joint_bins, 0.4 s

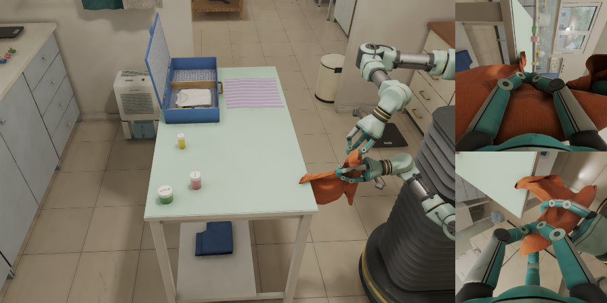R joints 89 23 -90 118 86 -98 -43, 527 -7 991, 51 19 -84, -86 21 -47, 0, tips 0 -5 145, 7 1 147, -5 10 148. L joints 23 8 -65 104 -31 -87 -52, 545 -8 889, 100 2 -9, 6 50 86, 0, tips 0 4 148, 4 -4 148, -7 -3 149. Torso joints 377. Base. Camera 999 952 1855, -2 -75 -66, -100 4 -1

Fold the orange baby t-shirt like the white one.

128 128 128 128 128 128 128 84 128 128 128 128 128 128 128 128 128 128 128 128 128 128 128 128 98 128 128 128 128 128 128 128 128 128 128 128 128 128
